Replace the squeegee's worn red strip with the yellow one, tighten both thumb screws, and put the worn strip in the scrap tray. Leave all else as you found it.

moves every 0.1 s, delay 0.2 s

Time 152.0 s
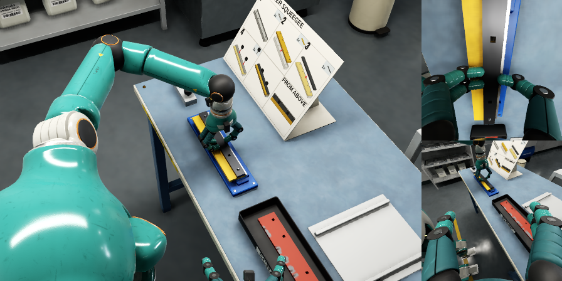C551 R518719350504545589600498496126t500425646i512574647m488574647e495752255 L510771467504600503591496542020t500518629i512481630m488481630e436699482

hold
hold
hold
hold
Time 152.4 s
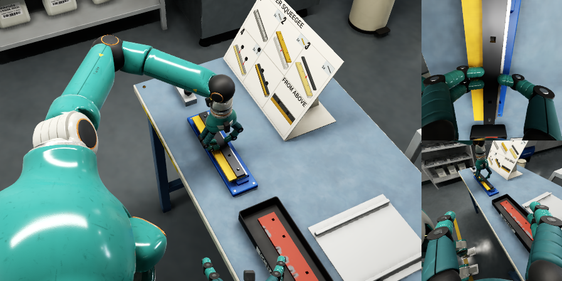C551 R518720350504545589600499496126t500425646i512574647m488574647e495752255 L510771467504600503591496542020t500518629i512481630m488481630e436699482

hold
L500500500t500486491i500511495m500512495
Lt500497499i500502500m500502500
Lt500501500i500499500m500499500
Lt500503500i500498500m500497500
Lt500504500i500497500m500497500
Lt500508501i500494500m500494500
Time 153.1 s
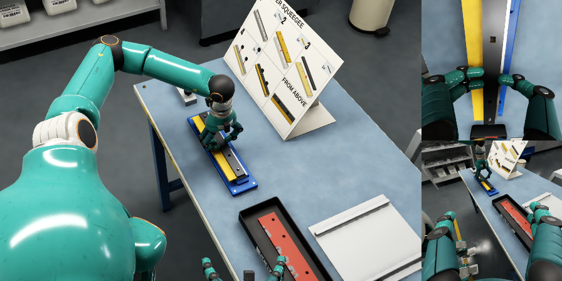C551 R518720349504545589600498496126t500425646i512574647m488574647e495752255 L510771467504600503591496542023t500519629i512479630m488479630e436699482

Lt500507500i500493500m500493500
Li500493500m500493501
Lt500501500m500494501
Li500496500
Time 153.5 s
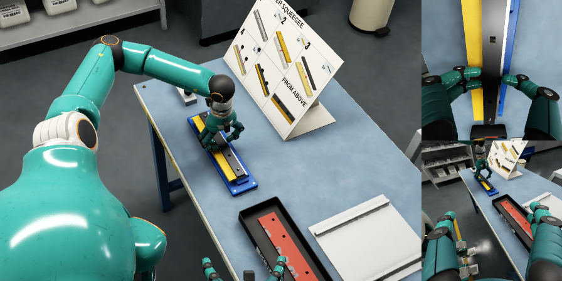C551 R518720349504545589600499496126t500425646i512574647m488574647e495752255 L510771467503600503591496542034t500526630i512475630m488475630e436699482

L500500500i500497501
L500498500i500499501
L500494500i500501501
L500488500i500503500m500501501
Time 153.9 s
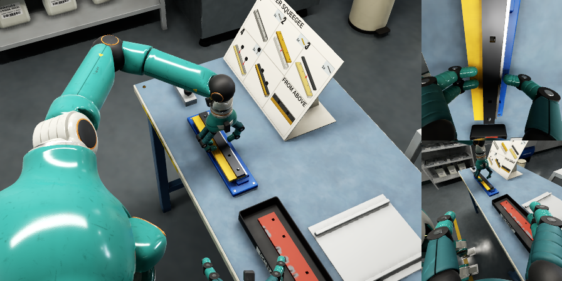C551 R518720349504545589600499496126t500425646i512574647m488574647e495752255 L510770467503600502591496542040t500527630i512470630m488471630e436699482

L500482500i500504500m500504500
L500476499
L500477500
L500487500
